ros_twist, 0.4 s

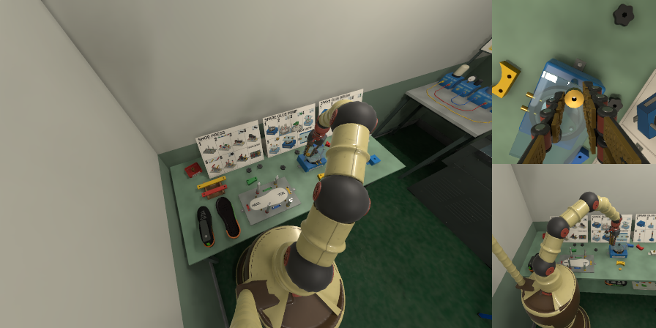R 619 -350 150, 0 -1 -100, 76 65 -1, 24. Base. Camera 48 174 1014, 54 -10 -83, -18 -98 0

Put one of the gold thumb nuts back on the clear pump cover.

twist: {linear: {x: -0.002, y: -0.001, z: -0.001}, angular: {x: -0.01, y: -0.02, z: -2.22}}
gripper: {position: 0.019}
cmd_vel: {linear: {x: 0.000, y: 0.000}, angular: {z: 0.000}}
